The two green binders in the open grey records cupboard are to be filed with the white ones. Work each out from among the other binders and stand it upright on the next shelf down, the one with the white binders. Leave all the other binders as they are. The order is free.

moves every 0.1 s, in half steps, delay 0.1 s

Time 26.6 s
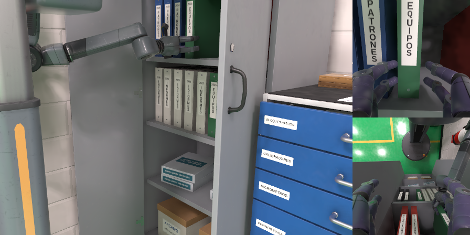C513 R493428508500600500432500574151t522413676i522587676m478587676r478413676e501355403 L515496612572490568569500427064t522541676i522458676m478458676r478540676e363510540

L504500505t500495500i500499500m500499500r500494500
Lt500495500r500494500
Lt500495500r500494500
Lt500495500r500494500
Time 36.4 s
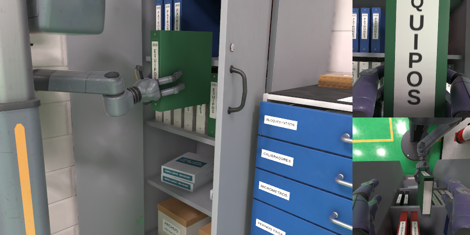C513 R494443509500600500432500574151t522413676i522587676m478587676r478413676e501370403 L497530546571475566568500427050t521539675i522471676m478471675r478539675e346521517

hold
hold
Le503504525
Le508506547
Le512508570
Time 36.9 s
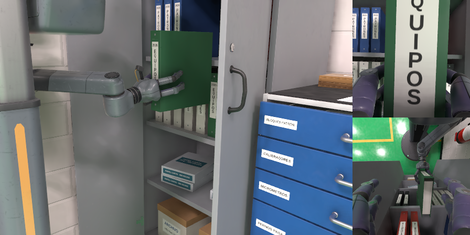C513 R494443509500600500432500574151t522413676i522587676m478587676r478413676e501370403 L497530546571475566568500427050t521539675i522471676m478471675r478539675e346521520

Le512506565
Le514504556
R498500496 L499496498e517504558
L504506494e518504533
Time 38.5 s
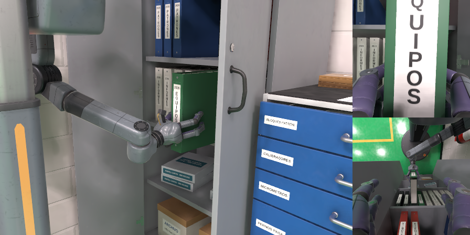C513 R494443509500600500432500574151t522413676i522587676m478587676r478413676e501370402 L518567539569475568570500428050t521539675i522471676m478471675r478539675e381530523

L561494557e552496519
L560492555e553494519
L561490557e556492519
L560492555e558490519
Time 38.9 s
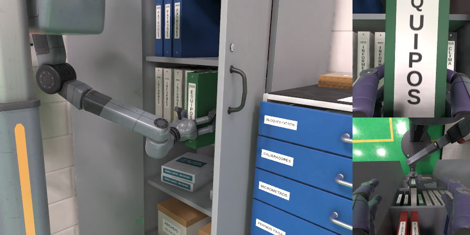C513 R494443509500600500432500574151t522413676i522587676m478587676r478413676e501370402 L532567552569475568570500428050t521539675i522471676m478471675r478539675e393529526

L558492556e558488519
L550494549e553486517
L539494539e545486514
L526500525500498500500e535486508
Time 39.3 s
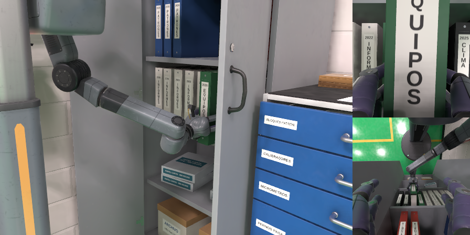C513 R494443509500600500432500574151t522413676i522587676m478587676r478413676e501370402 L544567563569476568570500428050t521539675i522471676m478471675r478539675e405527529

L514508515498498501500
L508514507498500501500
L502518504497500504500t501481495i500527490m500526490r500474493
L499510503t500494499i500510498m500509498r500491499
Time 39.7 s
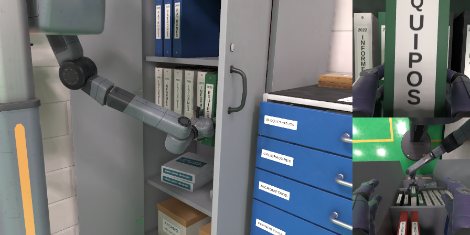C513 R494443509500600500432500574151t522413676i522587676m478587676r478413676e501370403 L548571566570479569570500429050t522539675i522471675m478471675r478539675e412525530

L497504499t500501500i500499500m500499500r500501500
Lt499502500i500498500m500498500r500502500
L498500496498500501500t500503500i500497500m500497500r500503500
L488502488t500504500i500497500m500497500r500503500
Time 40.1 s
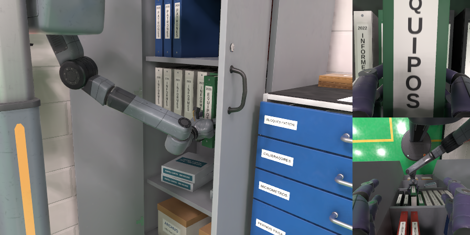C513 R494443509500600500432500574151t522413676i522587676m478587676r478413676e501370402 L548571566569479569570500429055t521541675i522467676m478468676r478542675e413524529

L473502476
L454502460t500499500r500499500
L442502448i500492500m500492500
L434502441e437514489
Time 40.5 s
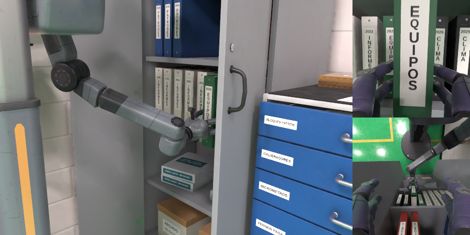C513 R494443509500600500432500574151t522413676i522587676m478587676r478413676e501370403 L541572560570481569570500429059t522543675i522465676m478465676r478543675e405527528

L434500443t501497500i500505500m500505500r500497500
L449500454t501489500i500512500m500512500r500489500
L466500467502500499500t500493501r500500501
L481502485t500503500i500512500m500512500
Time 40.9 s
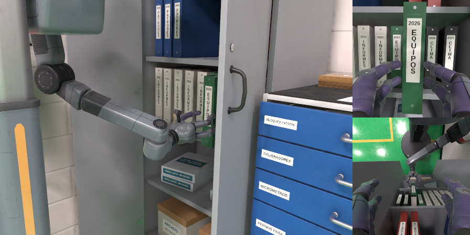C513 R493443509500600500432500574151t522413676i522587676m478587676r478413676e501370402 L529572548570481569570500429049t522536676i522468676m478469676r478539676e392529525

Lt500496500i500506499m500506499r500493499
Lt500491498i500509497m500508497r500487497
Lt500497500i500503500m500502500r500497500
Lt500494500i500503501m500502501r500495501
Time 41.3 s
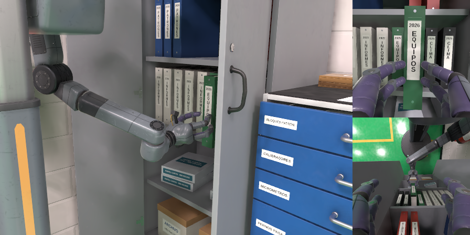C513 R494443509500600500432500574151t522413676i522587676m478587676r478413676e501370402 L527572547570480569570500429033t522530675i522478674m478478674r478531674e390529524

Lt500490501r500491502
Lm500502501
Lt500497499i500506498m500506498r500494498
Lt500489496i500519493m500520493r500481493
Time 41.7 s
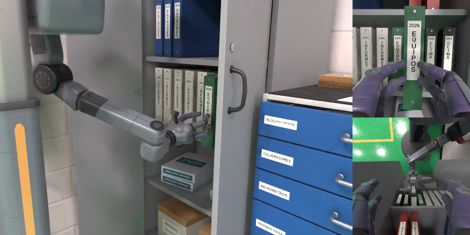C513 R493443509500600500432500574151t522413676i522587676m478587676r478413676e501370403 L527572547570480569570500429022t522521676i522480676m478479676r478524676e391529524

Lt500499500i500500501m500500501r500499500
Lt500494499i500504499m500504499r500492499e504500518
Lt500504502i500489503m500489503r500506503e509498531
Li500493502m500493502e511496532
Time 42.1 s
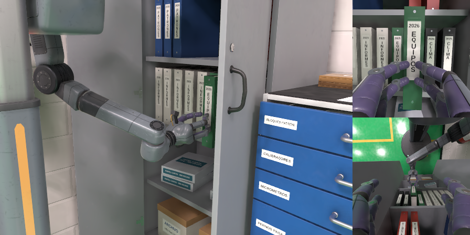C513 R493443509500600500432500574151t522413676i522587676m478587676r478413676e501370402 L527572547570480569570500429010t522517674i522487674m478487674r478516674e391529526

L506500504
L514500506i500497501r500502501
L524498513
R500500500 L532498525e529496510
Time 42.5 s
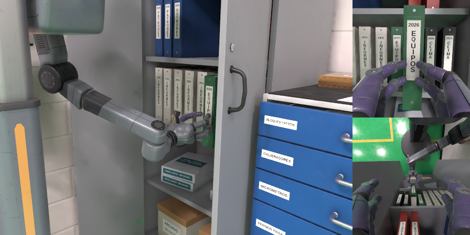C513 R493443509500600500432500574151t522413676i522587676m478587676r478413676e501370402 L529572548570480569570500429021t522520675i522480676m478480676r478519675e394529530

L540498536r500502501e536494516
L546498544
L551500551
L555500553r500503501
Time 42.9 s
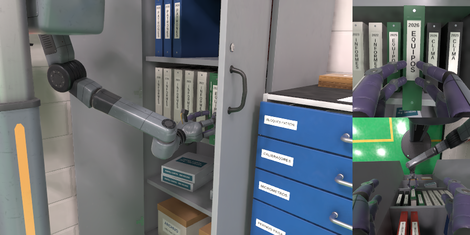C513 R493443509500600500432500574151t522413676i522587676m478587676r478413676e501370403 L537572555570480569570500429021t522520676i522480676m478480676r478519675e401527531

L553498550
L548498543
L539498534
L528500526r500503502
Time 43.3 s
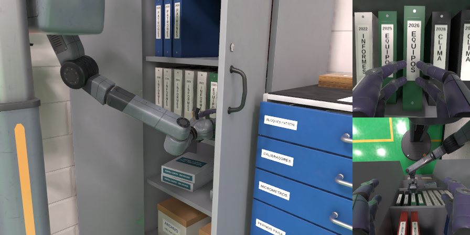C513 R494443509500600500432500574151t522413676i522587676m478587676r478413676e501370403 L549572566570480569570500429021t522520676i522480676m478480676r478520676e414523533

L510500511
L489500492
L471500472e466512503
L455500457t500501500i500499500m500499500r500499499e452516501
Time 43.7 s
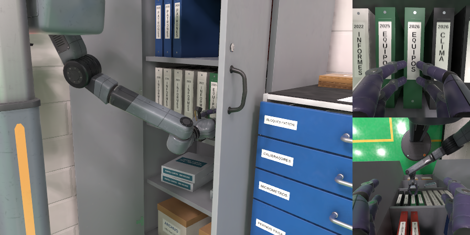C513 R494443509500600500432500574151t522413676i522587676m478587676r478413676e501370403 L549572566570480569570500429021t522520676i522480676m478480676r478522677e415523533

L442500448t500510501i500491500m500491500r500507499e441518493
L436500442t500518500i500483500m500483500r500516499e437518489
L439500443t500524500i500476500m500476500r500524499e443514488
L446500448t500525500i500473500m500473500r500527500e454510487
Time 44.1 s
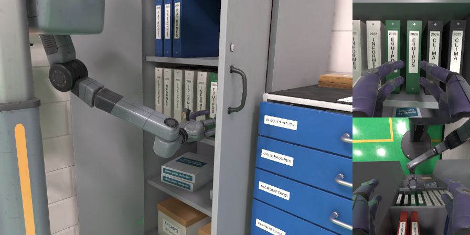C513 R493443509500600500432500574151t522413676i522587676m478587676r478413676e501370403 L535572553570481569570500429053t522537676i522465676m478465676r478536676e399528531

L457500461e466506490
L468500471r500511500
L481500483
hold
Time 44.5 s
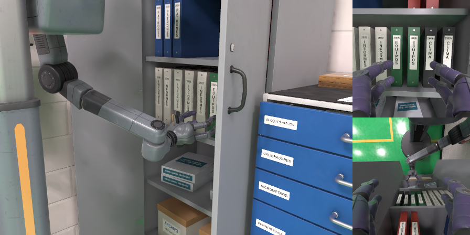C513 R493443509500600500432500574151t522413676i522587676m478587676r478413676e501370403 L528572546570481569570500429088t522554676i522446676m478446676r478554676e393529530

hold
hold
hold
hold
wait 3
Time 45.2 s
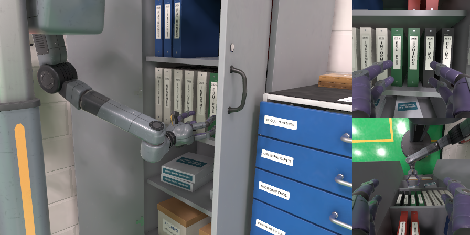C513 R493443509500600500432500574151t522413676i522587676m478587676r478413676e501370403 L527572546570480569570500429089t522554676i522446676m478446676r478555676e393529529

hold
hold
hold
hold
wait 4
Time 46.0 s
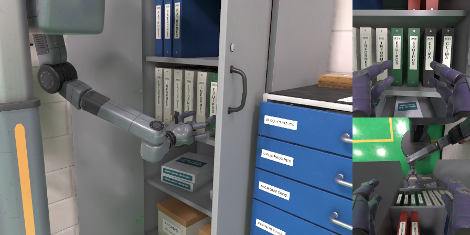C513 R493443509500600500432500574151t522413676i522587676m478587676r478413676e501370403 L527572546570480569570500429089t522554676i522446676m478446676r478555676e393529530

done
